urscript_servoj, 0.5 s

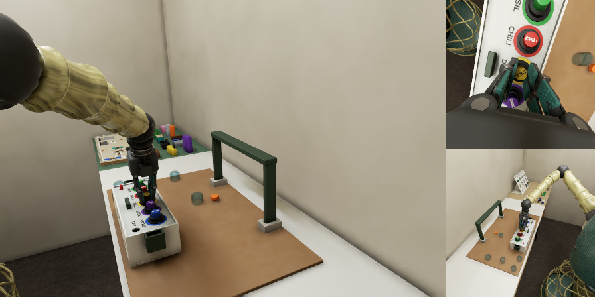R joints 123 52 47 123 -74 -54 -29, 620 -194 135, 3 24 -97, 100 -7 1, 22. Torso joints 653. Base. Camera 435 -1068 538, 45 84 -30, 87 -48 -5
servoj([2.1515, 0.9153, 0.8139, 2.1400, -1.2952, -0.9381, -0.5009])
rq_move(205)
set_torso([0.653])
set_base([0.000, 0.000, 0.0000])

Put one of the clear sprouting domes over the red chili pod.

servoj([2.1608, 0.9183, 0.8151, 2.1420, -1.2868, -0.9448, -0.5041])
rq_move(180)
